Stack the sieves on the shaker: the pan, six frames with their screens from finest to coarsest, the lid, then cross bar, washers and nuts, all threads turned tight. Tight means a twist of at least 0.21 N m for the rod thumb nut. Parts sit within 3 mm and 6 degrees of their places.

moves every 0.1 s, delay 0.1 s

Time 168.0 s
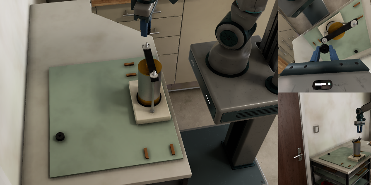C551 R508692473500600500472500404028e593610481

hold
hold
hold
R500509500
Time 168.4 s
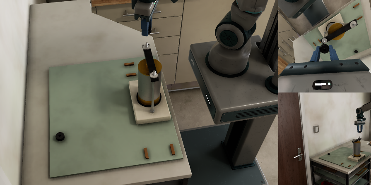C551 R508692473500600500472500404028e593610481

R500519500
R501525500
R501524500
R501520500
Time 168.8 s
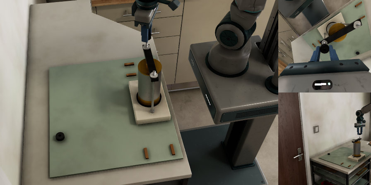C551 R508701473500600500472500404028e590610483

R500515501
R499511501
R500510500
hold
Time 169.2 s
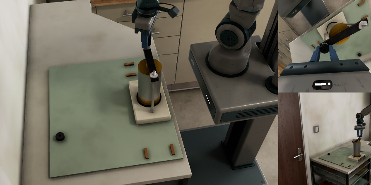C551 R508707473500600500472500404028e587610485

R500502500
hold
hold
R500502500500523500500e501501495
R500502500500547501500
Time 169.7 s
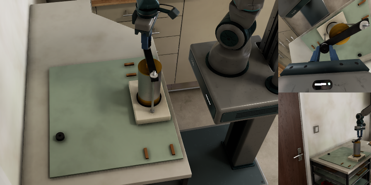C551 R508707473500600500461500408028e587610484

R500502500500558501500
R500502500500558500500
R500502500500558500500
R500502500500558500500
